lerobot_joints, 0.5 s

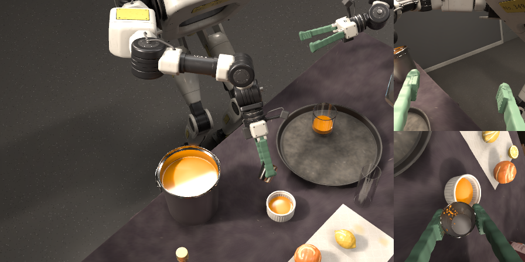R joints 144 16 -105 83 -69 -20 -102, 808 -147 108, 65 -6 -75, 73 -19 65, 42. L joints 84 67 -34 118 -48 54 -142, 455 201 204, -20 -96 -19, -86 26 -43, 124. Torso joints 308. Camera 1684 -681 1585, -59 21 -78, 41 91 -7
{"right_j1.pos": 143.9, "right_j2.pos": 16.5, "right_j3.pos": -105.4, "right_j4.pos": 83.0, "right_j5.pos": -68.7, "right_j6.pos": -20.1, "right_j7.pos": -102.3, "right_grip.pos": 33, "left_j1.pos": 83.5, "left_j2.pos": 67.5, "left_j3.pos": -34.3, "left_j4.pos": 117.7, "left_j5.pos": -48.3, "left_j6.pos": 53.8, "left_j7.pos": -142.1, "left_grip.pos": 100, "t1.pos": 308.5}

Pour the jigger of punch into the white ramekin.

{"right_j1.pos": 144.1, "right_j2.pos": 22.4, "right_j3.pos": -99.8, "right_j4.pos": 94.0, "right_j5.pos": -72.2, "right_j6.pos": -15.5, "right_j7.pos": -78.7, "right_grip.pos": 29, "left_j1.pos": 83.7, "left_j2.pos": 67.5, "left_j3.pos": -34.2, "left_j4.pos": 117.8, "left_j5.pos": -48.3, "left_j6.pos": 53.8, "left_j7.pos": -141.9, "left_grip.pos": 100, "t1.pos": 307.0}
